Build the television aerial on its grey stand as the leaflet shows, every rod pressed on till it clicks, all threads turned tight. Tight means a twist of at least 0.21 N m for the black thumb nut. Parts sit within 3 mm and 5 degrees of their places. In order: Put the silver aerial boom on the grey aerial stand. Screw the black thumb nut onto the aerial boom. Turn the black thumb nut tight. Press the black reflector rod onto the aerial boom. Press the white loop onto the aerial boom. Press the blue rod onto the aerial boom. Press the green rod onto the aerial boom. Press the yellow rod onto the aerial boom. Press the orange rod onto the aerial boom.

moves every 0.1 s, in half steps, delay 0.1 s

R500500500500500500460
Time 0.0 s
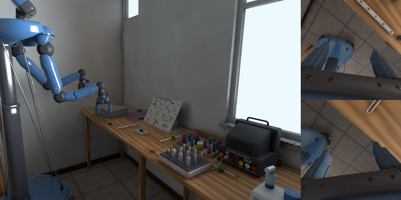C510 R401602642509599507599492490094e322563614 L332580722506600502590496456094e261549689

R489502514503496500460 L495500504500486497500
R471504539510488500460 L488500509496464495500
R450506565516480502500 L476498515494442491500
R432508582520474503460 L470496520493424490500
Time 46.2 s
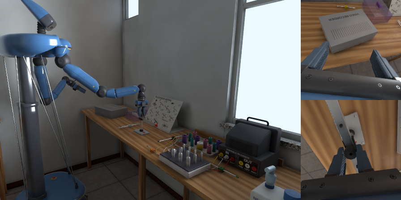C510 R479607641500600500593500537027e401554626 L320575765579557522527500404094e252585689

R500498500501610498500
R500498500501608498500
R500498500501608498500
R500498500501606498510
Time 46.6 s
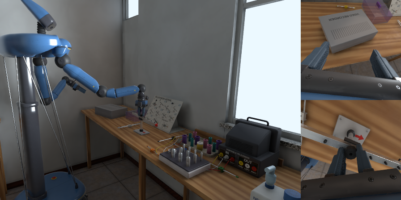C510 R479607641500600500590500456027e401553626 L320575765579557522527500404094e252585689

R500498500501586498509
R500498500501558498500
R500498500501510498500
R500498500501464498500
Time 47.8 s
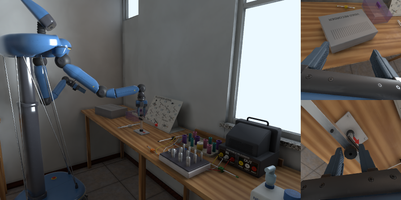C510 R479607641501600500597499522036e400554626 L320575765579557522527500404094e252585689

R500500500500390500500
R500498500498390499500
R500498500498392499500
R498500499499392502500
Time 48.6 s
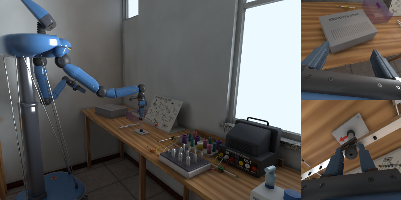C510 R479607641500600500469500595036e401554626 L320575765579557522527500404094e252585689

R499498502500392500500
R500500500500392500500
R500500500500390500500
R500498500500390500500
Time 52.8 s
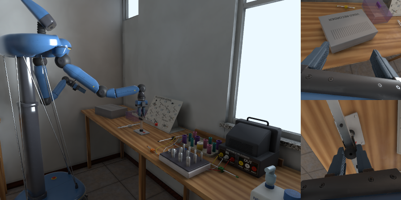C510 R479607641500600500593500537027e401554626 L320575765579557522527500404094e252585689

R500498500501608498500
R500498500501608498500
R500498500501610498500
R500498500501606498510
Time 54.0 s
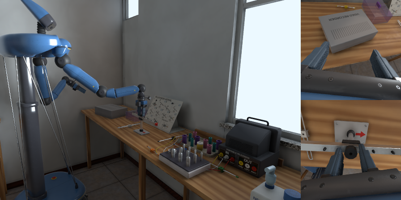C510 R479607641500600500576500435037e401554626 L320575765579557522527500404094e252585689

R500500500498392499500
R498498499498390499500
R497498500500390500500
R500500500500392500500
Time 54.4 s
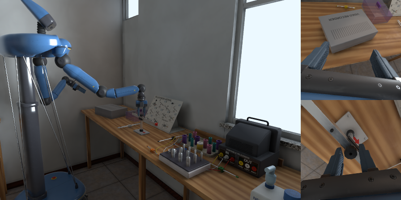C510 R479607641501600500597499523037e400554626 L320575765579557522527500404094e252585689

R500500500500392500500
R500500500500392500500
R500500500500392500500
R500500500498390499500
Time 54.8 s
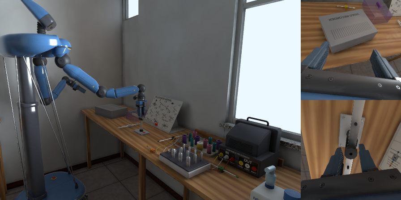C510 R479607641501600500550499587037e400554626 L320575765579557522527500404094e252585689

R500498500498390499500
R498498499497392500500
R498498499499392502500
R500500500500390500500
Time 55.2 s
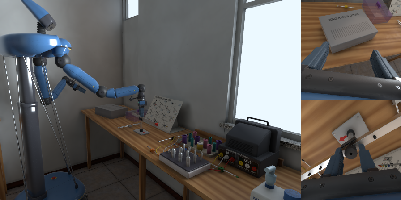C510 R479607641501600500470500595037e400554626 L320575765579557522527500404094e252585689

R500500500500390500500
R500500500498392499500
R500498500498392499500
R500500500500390500500
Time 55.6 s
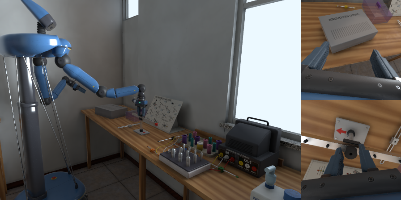C510 R479607641501600500409501542037e400554626 L320575765579557522527500404094e252585689

R500500500500390500500
R500500500500392500500
R498500499498392499500
R498498499498392499500
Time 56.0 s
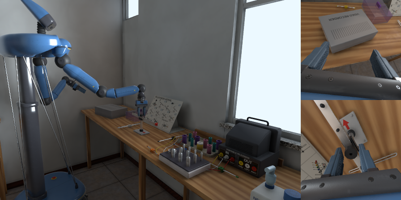C510 R479607641501600500408501461037e401554626 L320575765579557522527500404094e252585689

R499498502500390500500
R500498500500394500463
R500500500498414499500
R500500500498438499500
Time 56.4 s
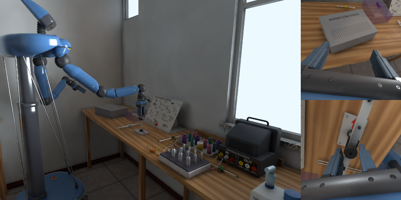C510 R479607641501600501456501410037e401554626 L320575765579557522527500404094e252585689

R500500500500468500500
hold
R500500500500498500500
hold
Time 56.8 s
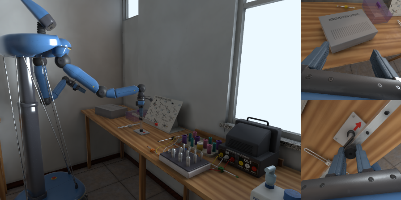C510 R479607641501600500493500400025e400554626 L320575765579557522527500404094e252585689

hold
hold
R500500500500522500504
R500500500500548500500
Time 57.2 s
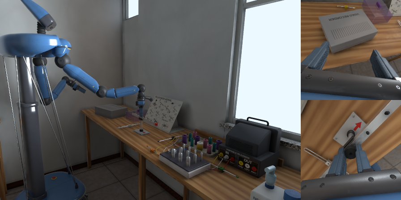C510 R479607641501600500492500400025e400554626 L320575765579557522527500404094e252585689

R500500500500574500500
R500500500502592501500
R500500500502602501500
R500500500502604501500
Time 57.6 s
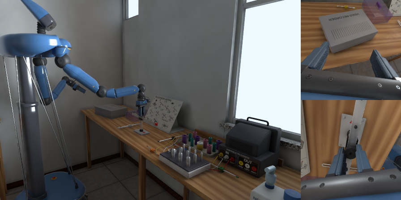C510 R479607641501600500437500422025e401554626 L320575765579557522527500404094e252585689

R500500500501604498500
R500498500501602498500
R500498500503602500500
R500498500503604500500
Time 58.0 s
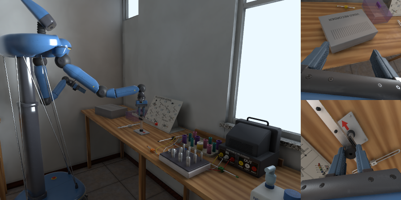C510 R479607641501600500402500480025e401554626 L320575765579557522527500404094e252585689

R500498500501604498500
R500498500500604500500
R500498500501604498500
R500498500501602498500
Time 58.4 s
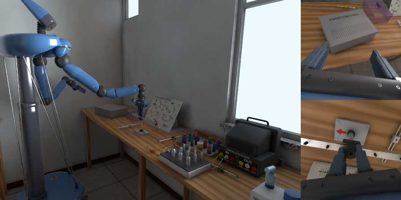C510 R479607641500600500422501563025e401554626 L320575765579557522527500404094e252585689

R500498500501602498500
R500498500501604498500
R500498500503604500500
R500498500503602500500
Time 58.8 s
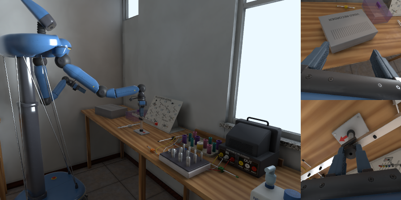C510 R479607641501600500489500599025e401554626 L320575765579557522527500404094e252585689

R500498500501600498500
R500498500501598498500
R500498500503594500500
R500498500503592500500
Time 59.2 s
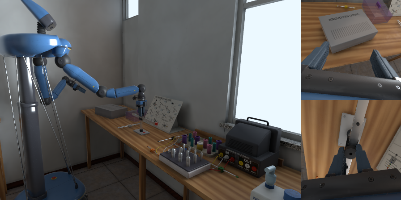C510 R479607641501600500559500580025e401554626 L320575765579557522527500404094e252585689

R500498500500588500500
R500498500500582500500
R499498502500558500504
R499498502500534500500
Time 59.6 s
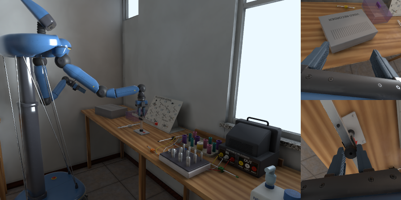C510 R479607641500600500595500532028e401554626 L320575765579557522527500404094e252585689

R500498500500522500500
R500498500501520498500
R500498500501518498500
R500500500500516500500
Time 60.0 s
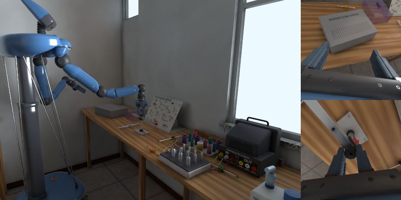C510 R479607641501600500599499516027e401554626 L320575765579557522527500404094e252585689

R500500500500512500500
hold
hold
R500500500500516500500
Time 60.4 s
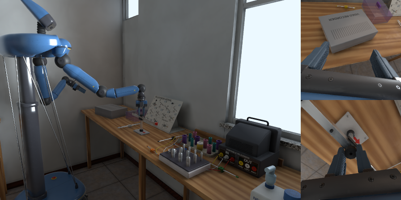C510 R479607641501600500600499509026e401554626 L320575765579557522527500404094e252585689

R500500500500534500500
R500498500500540500500
R500498500500538500504
R498498499500526500500
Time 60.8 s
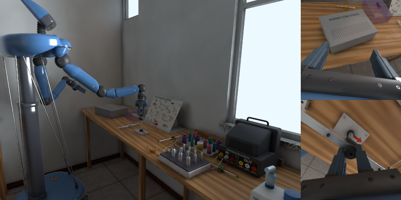C510 R479607641500600500599500486026e401554626 L320575765579557522527500404094e252585689

hold
hold
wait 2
R498500499500520500500
R498500499501538498500
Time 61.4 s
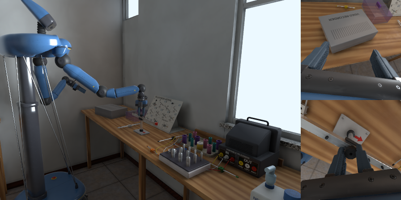C510 R479607641500600500598500479026e401554626 L320575765579557522527500404094e252585689

R500500500500544500500
R500500500500540500504
R500498500500524500500
R500498500500510500500
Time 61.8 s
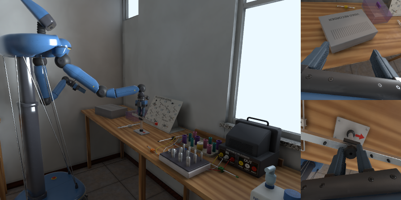C510 R479607641501600500588499452027e401554626 L320575765579557522527500404094e252585689

hold
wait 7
R500496500500500500513
R500494500
hold
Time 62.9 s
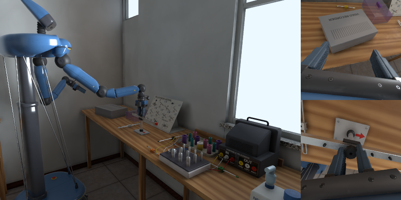C510 R479607641500600500586500449027e401554626 L320575765579557522527500404094e252585689

hold
hold
hold
hold
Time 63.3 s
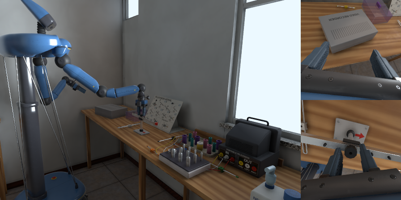C510 R480606641501600500586499449040e401554626 L320575765579557522527500404094e252585689

hold
hold
hold
R498500499
hold
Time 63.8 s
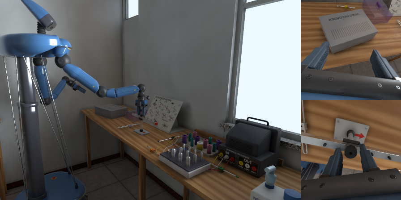C510 R480606641500600500586500449040e401554626 L320575765579557522527500404094e252585689

hold
hold
R500486500
R499468502501500498500
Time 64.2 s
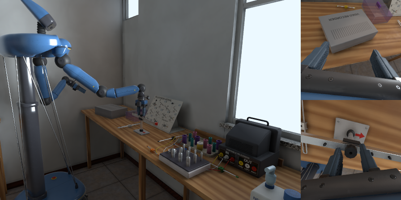C510 R479606641500600500586500449040e401554626 L320575765579557522527500404094e252585689

R493456502509500494500
R484456505520502490500
R463464510529504484500
R442472514535504479500
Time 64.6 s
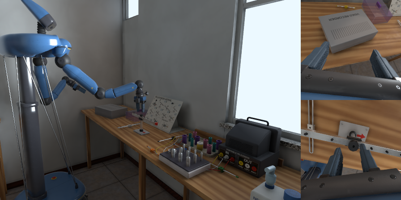C510 R477597642507599510585500448040e398557625 L320575765579557522527500404094e252585689

R429474515538504476500
R423470513539504477500
R418466514541504475500
R416462512541502475500
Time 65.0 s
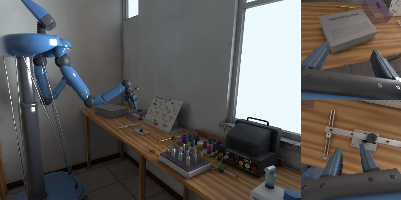C510 R461591645525590537584499445040e379573618 L320575765579557522527500404094e252585689

R413458510539502477500
R412454507538502476500
R422456504533502479500
R433460503528502483500
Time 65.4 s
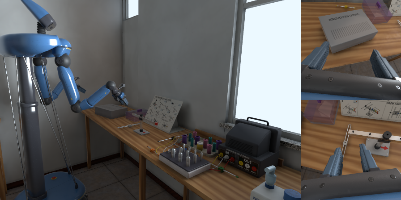C510 R442581647541570559582500443040e354583614 L320575765579557522527500404094e252585689

R450470503520500487500
R466480502514500491500
R483490502
hold
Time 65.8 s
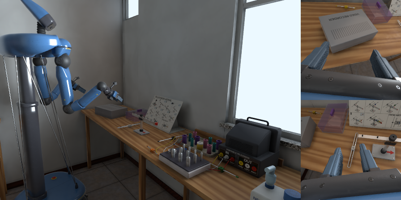C510 R433575647547558567582500443040e339585613 L320575765579557522527500404094e252585689

hold
hold
hold
B500498499
B500495498
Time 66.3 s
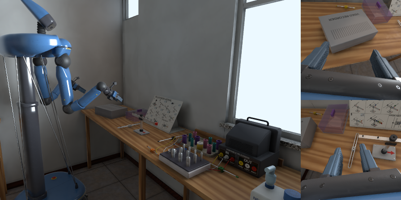C510 R433575647547557567582500443040e338585613 L320575765579557522527500404094e252585689

B501491497
B501487497
B501483495
B501480494
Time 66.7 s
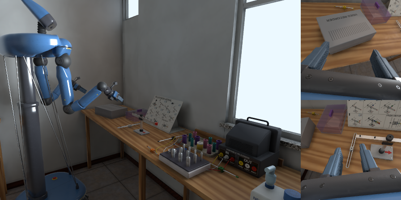C510 R435575644547557567582500442040e341585611 L323575762579557521526499404094e255585687

B501476493
B501473492
B501470491
B502467490
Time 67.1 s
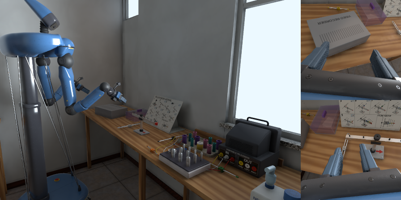C510 R444575634549557566580500440040e349585603 L335575755580557520524500403094e264585681

B502464489
B502461488
B502457487
B502454486
